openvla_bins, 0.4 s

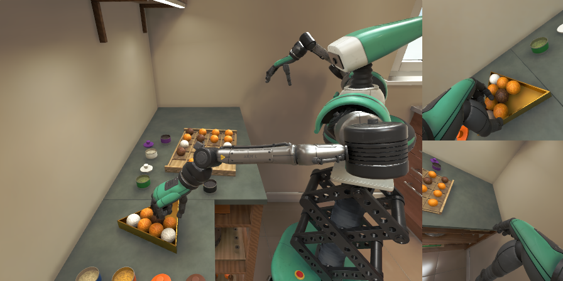R 344 -300 1172, 1 88 47, -84 -25 48, 96, tips 15 -12 123, 21 106 124, 4 106 125, -13 107 122, -28 104 102. L -118 206 640, -4 88 47, 100 -1 10, 26, tips 15 -19 124, 15 -75 125, 7 -44 69, -10 -41 62, -21 -40 56. Camera 544, -1 -88 -47

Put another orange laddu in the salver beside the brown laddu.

128 128 128 128 128 128 255 128 128 128 128 128 128 128 128 128 128 128 128 128 128 128 128 80 162 128 132 130 88 128 128 128 128 128 128 128 128 130 128 129 130 128 128 130
